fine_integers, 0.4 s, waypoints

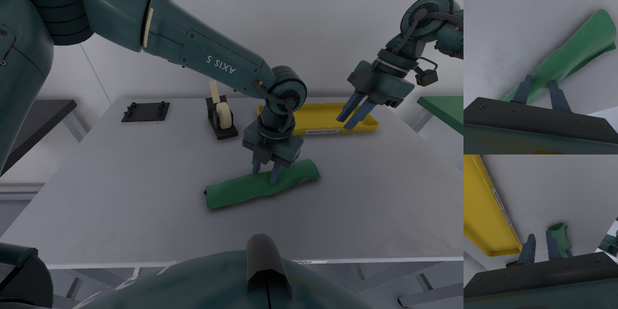R 522 -214 126, -7 25 -97, -96 -29 -1, 22. L 401 -29 41, 0 1 -100, -49 -87 -1, 37. Base. Head 8 45. Camera 110 11 389, 70 10 -71, 14 -99 0
52179,-21374,12553,-23778,17617,3062,2180,40091,-2881,4108,-30345,7888,12,3681,0,0,0,1388,7903

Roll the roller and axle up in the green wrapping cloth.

52202,-21353,12554,-23779,17615,3064,2180,39068,-3134,6169,-30316,7866,-30,3666,-1,3,0,1383,7899
